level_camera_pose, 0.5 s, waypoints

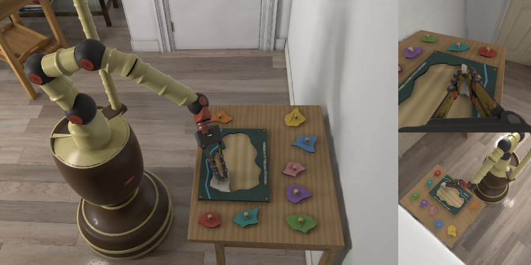R -11 1189 779, 27 59 -76, -94 0 -33, 13. Camera 1239, -6 77 64, 100 8 0
R497797445527559424406500467013

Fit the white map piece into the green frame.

R497798444527559424406500467000
